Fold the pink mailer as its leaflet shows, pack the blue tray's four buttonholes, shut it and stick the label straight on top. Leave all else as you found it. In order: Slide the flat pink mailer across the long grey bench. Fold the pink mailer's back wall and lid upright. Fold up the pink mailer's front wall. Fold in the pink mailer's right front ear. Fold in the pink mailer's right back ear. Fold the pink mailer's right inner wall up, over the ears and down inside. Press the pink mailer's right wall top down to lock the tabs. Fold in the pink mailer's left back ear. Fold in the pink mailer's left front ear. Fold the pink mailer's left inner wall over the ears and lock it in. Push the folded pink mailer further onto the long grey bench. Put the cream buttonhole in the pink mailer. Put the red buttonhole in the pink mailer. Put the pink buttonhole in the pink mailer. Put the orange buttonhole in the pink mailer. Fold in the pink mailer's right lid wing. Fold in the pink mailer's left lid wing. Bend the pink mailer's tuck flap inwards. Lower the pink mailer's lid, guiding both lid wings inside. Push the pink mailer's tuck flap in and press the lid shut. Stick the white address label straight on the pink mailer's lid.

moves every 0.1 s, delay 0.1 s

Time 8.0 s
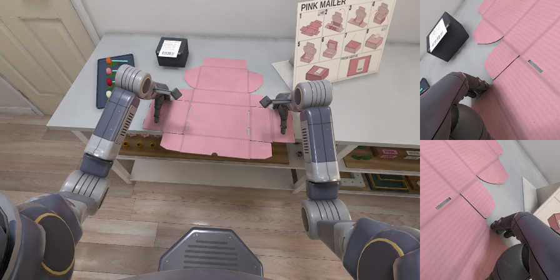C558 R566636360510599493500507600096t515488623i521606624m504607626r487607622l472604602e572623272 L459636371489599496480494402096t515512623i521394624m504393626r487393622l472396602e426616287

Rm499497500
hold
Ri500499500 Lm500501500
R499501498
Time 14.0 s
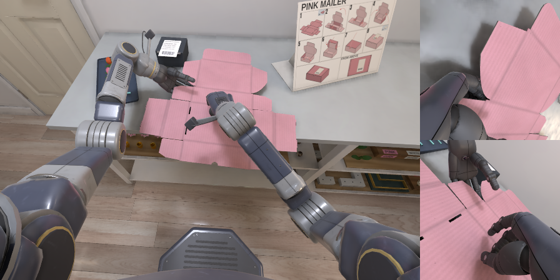C558 R506629360495596526482474595010t516545624i521591626m504550625r487553622l472555610e566624273 L487623390595516472499414448070t515496624i521411625m504410625r488410622l473411609e440596311

R501515506496503499500i500497499
R501516504497502499500i500496500
R501517504497501499500i500495500
R501518505496501500500i500494500 Li500503501l500497499
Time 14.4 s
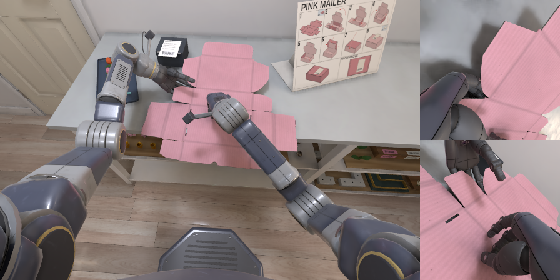C557 R506635363497598520485480597008t516545624i521587625m504550625r487551621l472552610e565622278 L487623390595516472499414448072t515496624i522407625m504410625r488410622l473411609e440596312

R501516504i500495500 Li500505501m500502500l500496499
R501512501499501499500i500495500 Li499506501
Ri500495500 Lm500504500l500498499
Ri500495500 Li500506500m500504500r500501500
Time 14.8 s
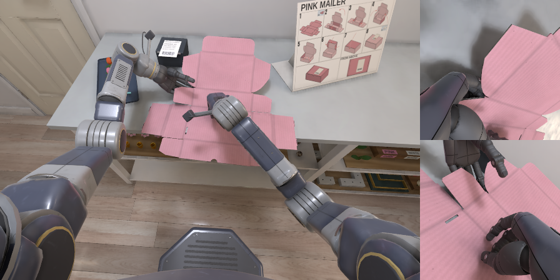C557 R506636364497598518486481597004t516546624i521580625m504550625r487551621l472552610e565621280 L487623391595516472499414448073t515496624i521408625m504408625r488409622l472407608e440596312

Ri500495500 Li500506500m500505500l500501500
Ri500495500 L501499499502501500500i500506500l500502501
Ri500495500 L500498497507502499500i500506500
Ri500495500 L500496494511504498500m500504500
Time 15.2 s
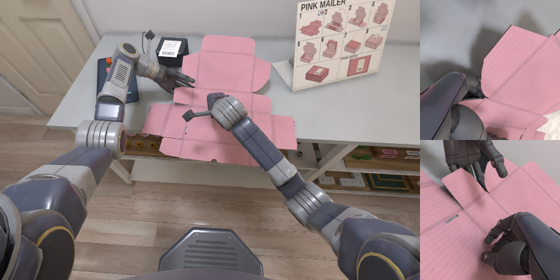C557 R506636364497598518486481597001t516546624i521573625m504550625r487551621l472552610e564621280 L487623391594517472499416446071t515496624i521410625m504410625r488410622l472408608e440596312

Ri500495500 L500495491515505498500l500501500
Ri500495500 L500495490517506498500l500499500
Ri500495500 L500496490518506498500i500505501l500499500
Ri500495500 L500496489518506498500
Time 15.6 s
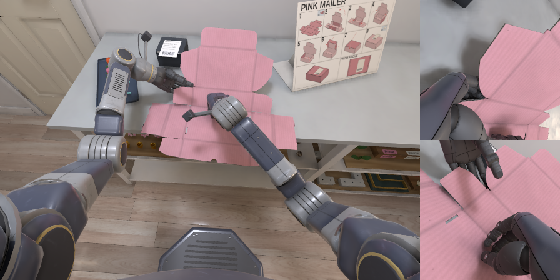C557 R506636364497598518486481597000t516546624i521567625m504550625r487551621l472552610e565621280 L487621387593521469492431429070t515496624i521411625m504411625r488410622l472408608e439603307

Ri500495500 L500496489518505498500
Ri500495500 L499496489518505499500
Ri500495500 L499497489519504499500i500505500
R502512499500500499500i500495500 L499497488519503499500m501501500
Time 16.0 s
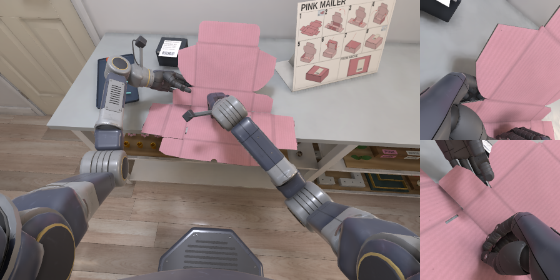C557 R506636364497598518486481597000t516546624i521561626m504550625r487551621l472552610e565621280 L486620383591528469485453413069t515496624i521411626m504412625r488410622l472409609e439610300

R502512498504500500500i500494500 L499498487519503498500
R502512497509500501500i500494500 L499499486519502498500m501500500
R502512496513501501500i500493499 L499500485519501498500m500499500
R502512496515501501500t499507497i500492497m500498499 L499501485519500498500i501503500m499498500
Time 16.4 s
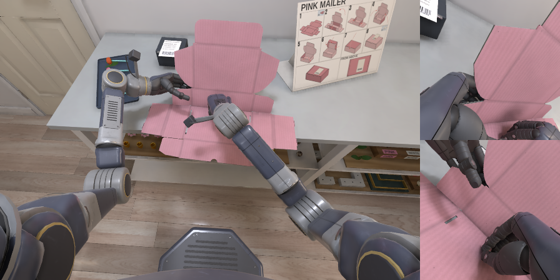C557 R506636364495596528487472595000t517546624i521557627m504550625r487551621l472552610e565623275 L485620377591534476482480404069t515496624i520412626m505412625r488410622l473409609e440617291

R502512496516500501500t501520491i499485494m500494497 L499502485519500497500
R502511496516501502500t503531482i498479490m501490495 L499503485519501497500
R502509496516501502500t504530481i498478489m501491495 L499504485519501498500i502503500
R502508494516501502500t504528482 L499505485519501499500
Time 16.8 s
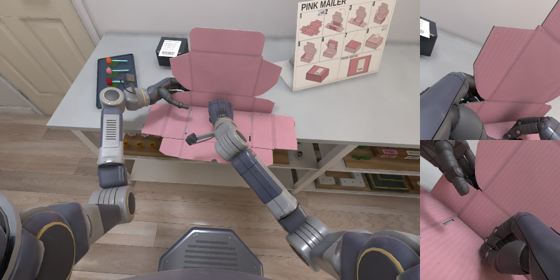C558 R506637363493586551489449585000t516551622i523556626m505548624r487551621l472552610e564629260 L484621371592536485481508402070t515496624i521412625m504411625r488410622l473409609e443624280

R501508494516500502500t503523486i497481491m500493497r500496500l500496500 L499505485519501500500i501502500
R502507495516500502500t502518490i498483493m500494498 L499506486519502501500
R502506495515500502500t502513493i498486494m500495499 L499507486519502502500
R501506496514500502500t501508497i498489496m500497500 L498508487519502503500
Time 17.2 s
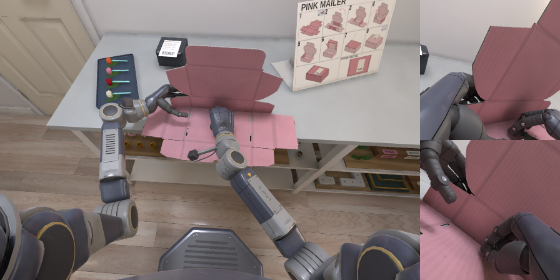C557 R507637362491570570491429570000t516552621i522557626m505548624r487547622l472549610e561631246 L483623366592539495479536409070t515496624i522411625m504411625r488410622l473409609e445627273

R500506497511500502500t500503499i498492497m500498500 L498509488518503504500
R500505497508500501500t499497501i499495498m500500501 L497509489517503504500
Rt499497501i499496499 L497508491514502504500
R499504499t500499500i500494499 L498507493510502503500i499504501
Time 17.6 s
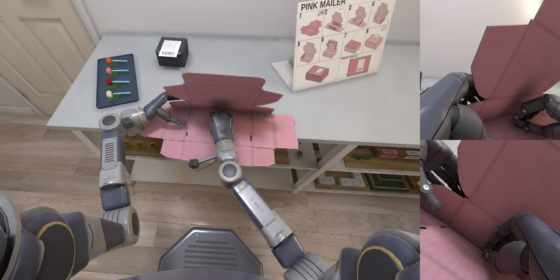C557 R506637361490558581492419558000t516550622i521558626m504549625r487547621l472548610e559631241 L482627362590544503474557422071t515496624i522409625m504411625r488410622l473409609e446629268

Rt500500499i499493498m500499499 L499504496i499505501
Rt500501499
Rt500501500 L501501499500500501500i499505500
Li499505500
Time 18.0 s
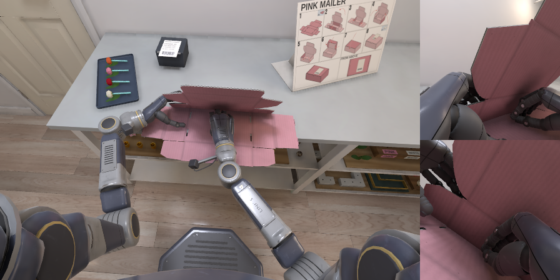C557 R506638361490558581493419558000t516549622i521557626m504549625r487547621l472548610e559631241 L481628361589545504472562426071t515496624i522410626m504411625r488410622l473409609e446629267

Li499505500
L500500500499500500500i499505500
L501498501495499499500
L502496503491498498500
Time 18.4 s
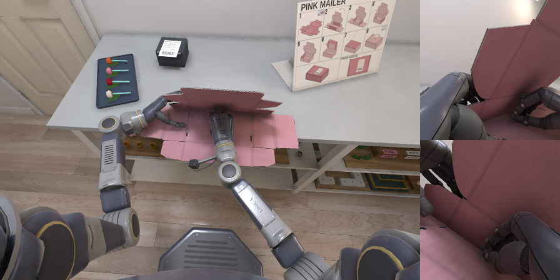C557 R506638361490558581493419558000t516550622i521558626m504549625r487547621l472548610e559631241 L482628361589546504472561426070t515496624i521411625m504411625r488410622l473409609e446629267

L503493504487497497500
L504492505484496496500
L505493505483494496500
L505494506483493496500i500502500
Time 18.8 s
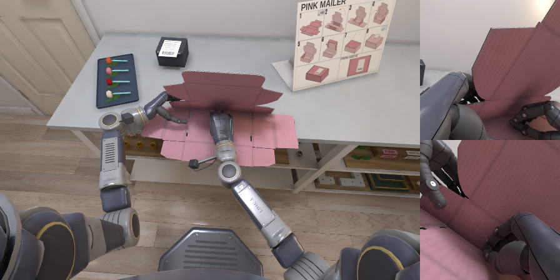C557 R506638361490558581493419558000t516550622i521558626m504549624r487547621l472548610e559631241 L483625363591542500479545413069t515496624i520413625m504411625r488410622l473409609e446629267

L505499506484491497500i500501500
L506504506485490499500
L507508506486488501500i501498500
L507509506488487503500i501497500
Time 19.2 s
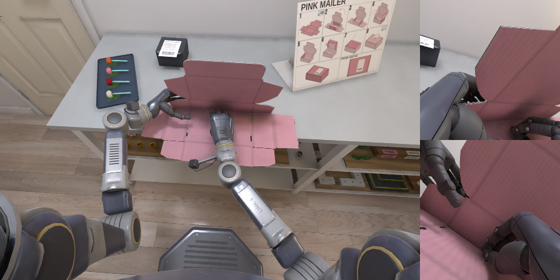C557 R506638361490558581493419558000t516550622i521558626m504549624r487547621l472548610e559631241 L485625366592539503493524403069t515496624i520414625m504411625r488410622l473408608e447629266

L506509503491488507500
L506507501495489512500l499500500
L505505500497491515500
L505503499498492516500
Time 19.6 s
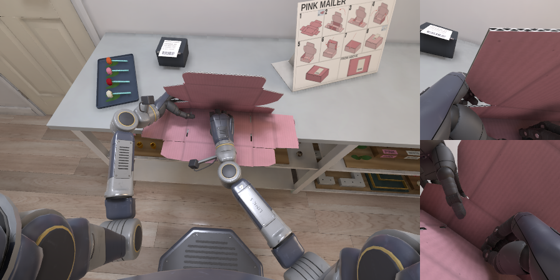C557 R506638361490558581493419558000t516550622i521558626m504549624r487547621l472548610e559631241 L487628368584553513507513401070t515496624i521411625m504411625r488410622l473409609e448630262

L504503500499492517500l499499500
L503502500500492517500
L503504500503494513500
L503509499506496509500l500499500
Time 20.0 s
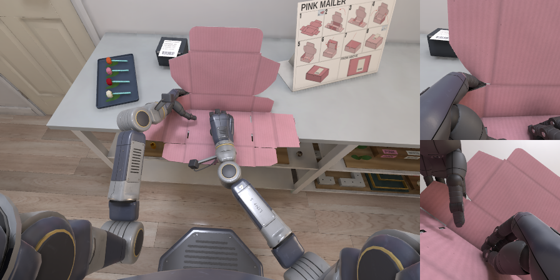C557 R506638361490558581493419558000t516550622i521558626m504549624r487547621l472548610e559631241 L487631369567571521515515402070t515496624i521411625m504411625r488410622l472408608e449630261

L502512499508498505500
L502514498508500502500
L501513498505500500500
Lt498500500
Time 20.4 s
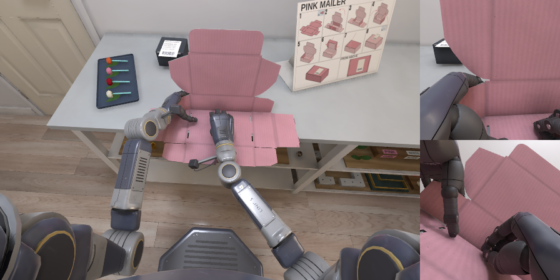C557 R506638362490558581493419558000t516550622i521558626m504549624r487547621l472548610e559631241 L487634370562572532517527405070t518495624i522409625m504411625r488410622l472409609e450631256

Lt496501500i499502501
Lt495501500l500499500
R500502499499499500500 Lt494501500i499502500
R500497496496496500500t500495501i500497498m500503501r499505501l499505501 Lt493501500i499503500
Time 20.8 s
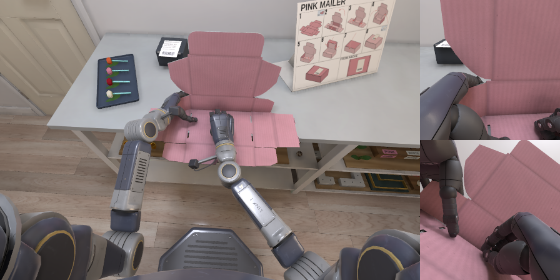C557 R506638362490558581493419558000t516550622i521558626m504549624r487547621l472548610e559631242 L487634370563571532517527405070t519495624i521410626m504411625r488410622l472408608e450631256

R500489492494493499500t499482503i500507500m500512502r499517502l498516501 Lt492501500
R500484490494492498500t499472503i500510499m500523502r498527502l499522500 Lt491501500
R500484489495492498500t499474501i500516500m500519501r501519500l501521499
R500486490495493499500t500483499m500513499r502508498 Lt490501499
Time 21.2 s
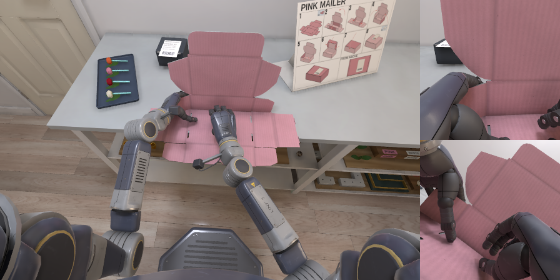C557 R506633358484565574485424563020t515531625i521565626m504566626r486568624l471567610e558631238 L487634370563571532517527405069t518495625i521411626m504411625r488410622l472408608e450631256

R501488490495494499500t500489499r501504498l501507499 Ll501501500
R498488483495492499500t500497500 Lt489502499i500501500
R494490468494490498500r500503500 Ll501501501
R491492456493490497500t500502500 Lt488501499
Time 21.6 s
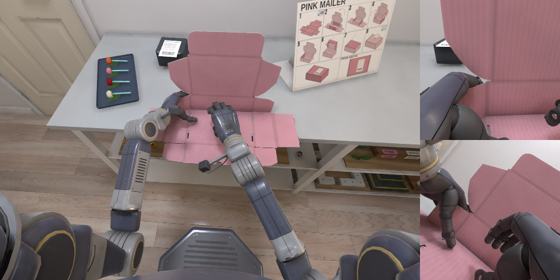C557 R505628351477571567477429567042t515517624i521575626m504574625r487574621l472577609e557631233 L487634370563571532518526405070t518496624i521412625m504411625r488410622l473409608e450631256

R490495452493491496500
R489498452494491497500t500501500 Lt487502499i501500500l499499500
R489499452494491497500 L503509499501501502500t487502499l499497499
R489503456494492497500 Ll499497499
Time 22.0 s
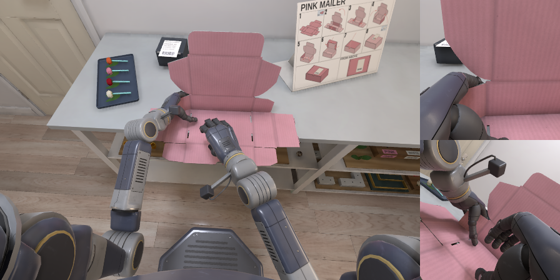C557 R501627330472578556464437569040t515519624i521575626m504574625r488575622l472577609e556627219 L487634370563571532518526405069t517495625i521411625m504411625r488410622l473410609e450631256

R489509463495494498500 Lt487502498
R489517472497496499500 Lt486502498
R490522484 Li499500500
R491523496499499500500
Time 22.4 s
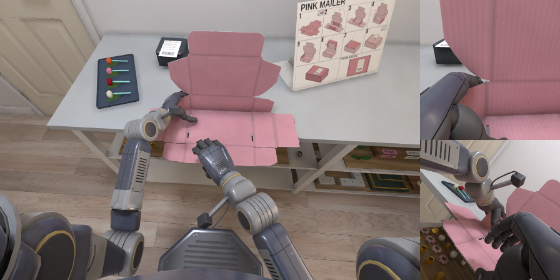C557 R496632315470581550457442569040t515519624i521575626m504574625r488575622l472577609e559622207 L487634370563571532517527405070t517495624i521411625m504411625r488410622l472408608e450631256

R494519507 Lt486502499
R498511515
R500502519 Lt485502499
R500491518 Lt485503498
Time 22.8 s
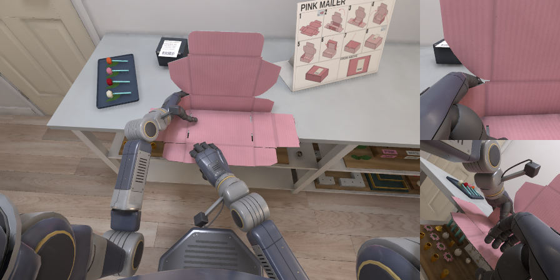C557 R494638319470582549457442570040t515519624i521575626m504574625r488575622l472577609e559623209 L487633370563571532518527405070t516495624i520410625m504411625r488410622l472408608e450631256

R501478515 Li501501500
R501470514 Lt485503498
R502467518t498505500
R502468523t497509500 Lt484504498l501501500
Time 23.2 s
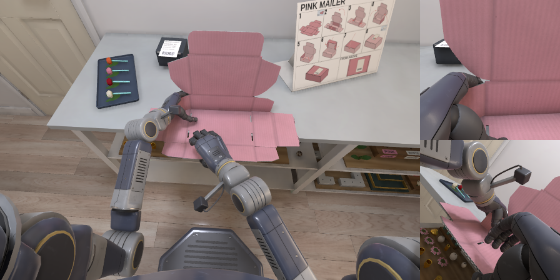C557 R494629325470582548457443570048t518512625i521575626m504574625r488575622l472577609e558627218 L487633370563571532518527405068t516494625i521410625m504411625r488410622l472408608e450631256

R503474529t496511499
R503482534t496512499 Ll501501500
R503491536t496512499 Lt484506498
R502499535t496511499 Li500501501l499498500
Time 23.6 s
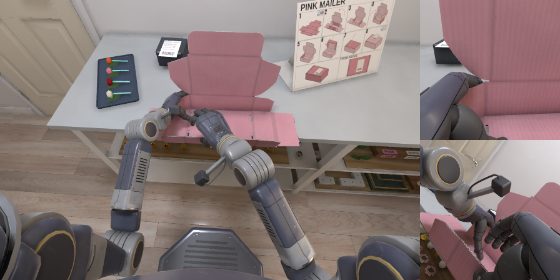C557 R495620337470582548457443570043t516516625i521575626m504574625r488575622l472577609e558631236 L487633370563571532518527405068t516494625i521410625m504411625r488410622l473409608e450631256

R502505530 Lt484506497
R502504515t497509498 Lt484507497l499499500
R502498490 Li500502500l500502501
R505494469
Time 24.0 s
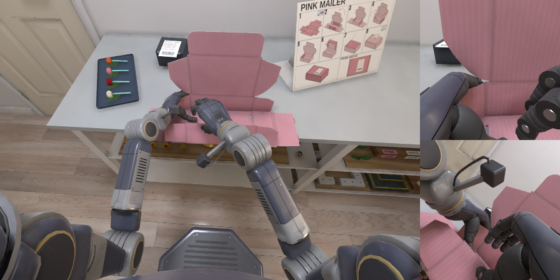C557 R495621346470582548457443570036t515523624i521575626m504574625r488575622l472577609e559631246 L487633370563571532518527405069t515495624i521410626m504411625r488410622l472407608e450631256

R512496457t498502500
R524500459498502499500t499499500 Lt484507497
R537503470495506497500t499498500
R546506483492509495500t501496501
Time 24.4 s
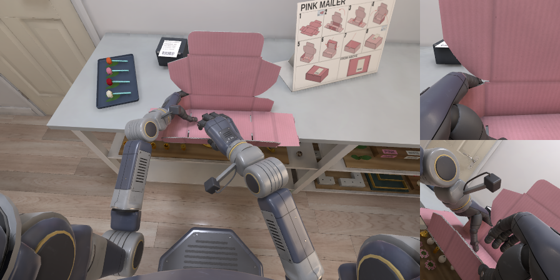C557 R503619329471583548458444572034t513525623i521575626m504574625r488575622l472577609e557630228 L487633370563571532518527405069t515495624i521411626m504411625r488410622l472409609e450631256

R549509492489511495500t502495501 Lt484507497
R546508496489512495500
R539507498491510495500t501497500 Ll500499500
R527505499493506497500
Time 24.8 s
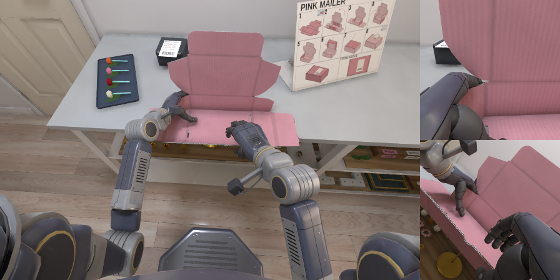C557 R523623326485591539468458585039t515520624i521575626m504574625r488575622l472577609e554627219 L487633370563571532518527405069t515495624i521411626m504411625r488410622l472409609e450631256

R512502499497503498500 Lt484505498l501499500
R503500499499501499500
Lt485504497i500500499
Ll500499500
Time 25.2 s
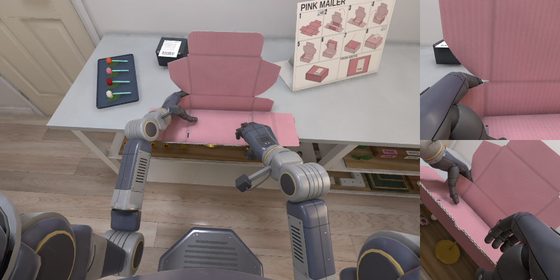C557 R528624325488593535470462588040t515519624i521575626m504574625r488575622l472577609e553628221 L487633370563571532518527405069t515495624i521411626m504411625r488410622l473409608e450631256

R503501502499502500500t500493500i500507499m500508500r500507500l500507500 Ll499500500
R511502505495505502500t500484500i500516499m500516500r500515500l500515499
R519504507491508504500t500477500i500522500m500521500r500517500l500520496 Lt485503498i500500501
R525505510489510505500t500480500m500519500r500520500l500516495 Lt485502498
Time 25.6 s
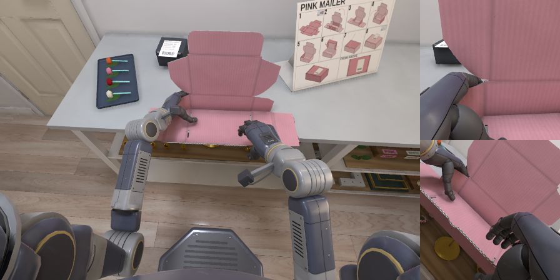C557 R531624326487594531476466591063t515508624i521586625m504586625r488586622l472589609e553628223 L487633370563571532518527405069t515495623i521411625m504411625r488410622l473410609e450631256

R527505511488511505500m500512500 Li500501501
R529505511488512506500i500505500 Ll499497499
R529505513488512506500 Lt486501498l499496499
R528506517488511506500 Lt486500498i500503500l500497499
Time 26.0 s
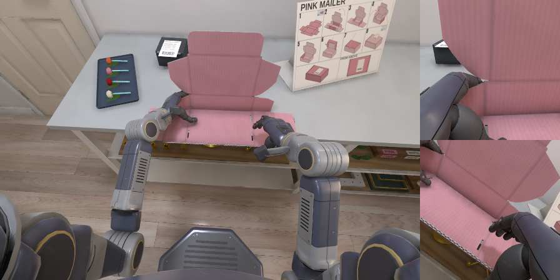C557 R544627331483597517494482598094t515492624i522601626m504601626r488602622l472601604e555631235 L487633370563571532518527405069t515495623i521409625m504411625r488410622l472410609e450631256

R524505524490509506500 Ll500499500
R516502532494505505500
R507500535498502504500
R498500533 Lt486499499
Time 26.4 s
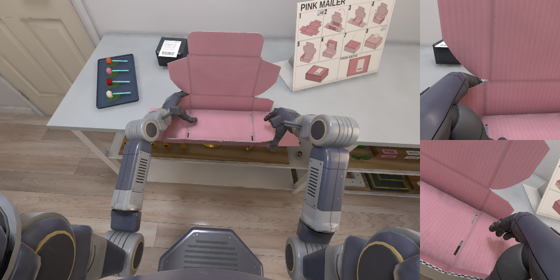C557 R552628342476597507506495600096t515491624i522602626m504601626r488602622l472601604e560631252 L487634370563571532518527405069t515494623i521411625m504411625r488410622l472408608e450631256

R486500524500500498500
R471500510500500494500t501502501
R464500501500500491500
R467499499500500490500
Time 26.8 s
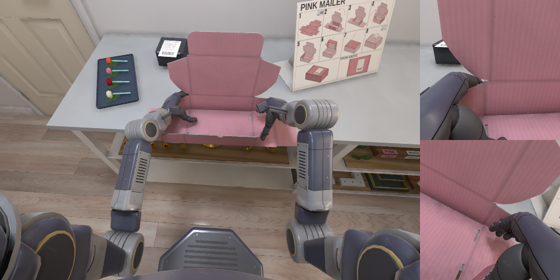C557 R544628350480598506506495600095t514492624i522602626m504601626r488602622l472601604e562629261 L487634370563571532518527405068t515494623i521411625m504411625r488410622l472408608e449631256

R483499500500500492500 Lt486499499
R509500501500500498500t506502501
R533501501500501504500 Li500502501
R547502500501501509500t504501500
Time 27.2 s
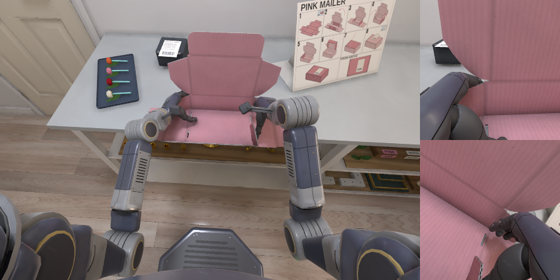C557 R543628350488599505505495600093t515493625i522602626m504601626r488602622l472601604e562628264 L487634370563571532518527405068t515493624i521411625m504411625r488410622l472408608e450631256

R550502502501500512500t500499500 Lt486500499
R547502506501500515500
R537502517501500517500t498499500 L500510499
R520502533501500516500 Lt486501499
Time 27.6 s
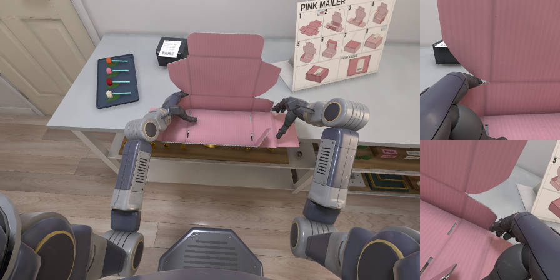C557 R563629353468595507507495600094t516493625i522602626m504601626r488602622l472601604e564629262 L487633370563571532518527405067t515493624i521411626m504411625r488410622l472408608e450631256

R499500534501500512500t499500500 Li500501500
R477500516501500507500 Lt486502498
R467500494501499501500 Li500500499
R472500476502497494500 Lt486502498
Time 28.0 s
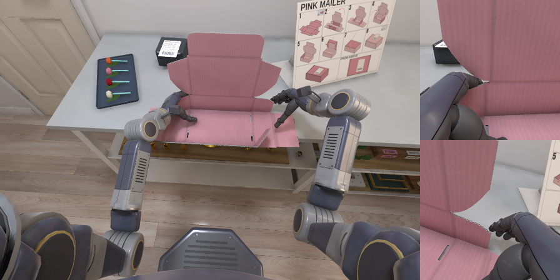C557 R559629362454588507506495600094t515493624i522602626m504601626r488602622l472601604e567626269 L487633370563571531517526405068t515494624i521412626m504411625r488410622l472408608e449631256

R477499472502497488500
R472499480500497485500i500499500
R465499490499497484500 Lt486503498
R461499496499498484500i500501500r500498500l500499501 Lt486504498l501501500
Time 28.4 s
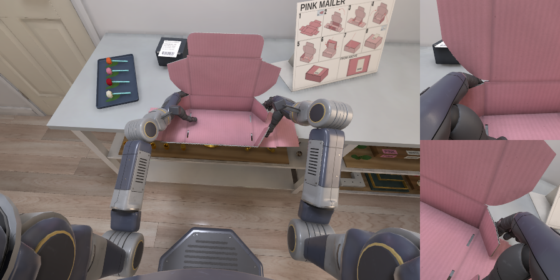C557 R548629353470595507501493600094t515493624i521601626m504601626r488602622l472601604e563629262 L487633370563571532517527405067t515493624i521411625m504411625r488410622l472408608e449631256

R461498500499500486500t500505501i501499501m500499500r500500499l501500500
R464498502500500490500t501506501i501497501m500498500 Lt486504499l501502501
R478499501500500494500r500501500l500501500
R502500499i501501500 Li499500501l500502501
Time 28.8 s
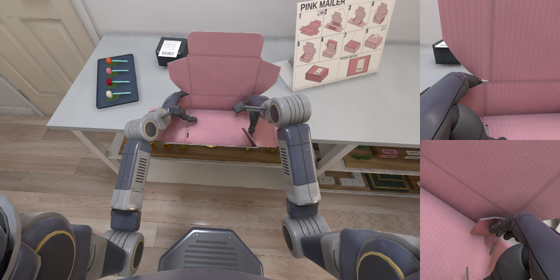C557 R534629353488599506500494600086t513498625i520597627m504600626r488602621l472601604e561628265 L487633370563571532517527405068t515494624i521411625m504411625r488410622l473409609e450631256

R523500497t502499500m500501500 Lt486504498l499499500
R535500496500499502500t501497500 Lt486505498
R536500496t500497500i500502499 Li500501500
R530500496500499501500t500498500m500501500
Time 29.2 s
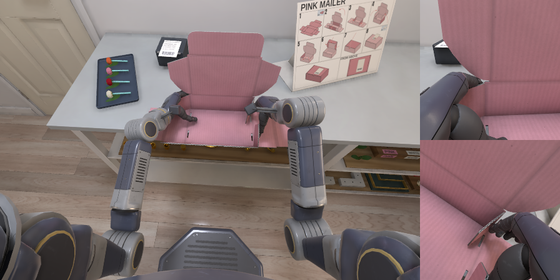C557 R545629351487599506499494600088t515496625i521599626m504600626r488602622l472600605e561628263 L487633370563571532517527405069t515494625i520410626m504411625r488410622l472409609e450631256

R520500497500499501500t500496499i500503499 Lt486505498l500499500
R509500499m500501500 Lt486506498i500501500
hold
Lt486506497i501501500
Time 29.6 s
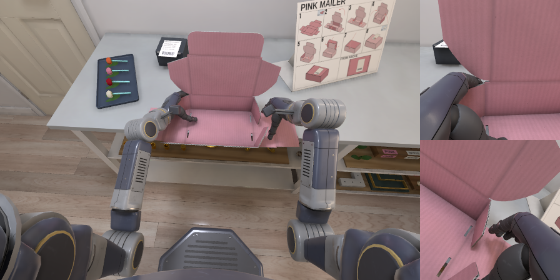C557 R552629350486599506498494600092t515493624i521598627m504601626r488602622l472600605e562629262 L487633370563571532517527405068t515494625i521410625m504411625r488410622l472409609e450631256

Lt486507497i501501500
R503499496501501502500t500504500i500498499m500496500r500495500l500495502
R512496489502503506500i500494499 Li500501500l500498499
R520494482503505511500t500504500m500496500r500495500 Lt486505498
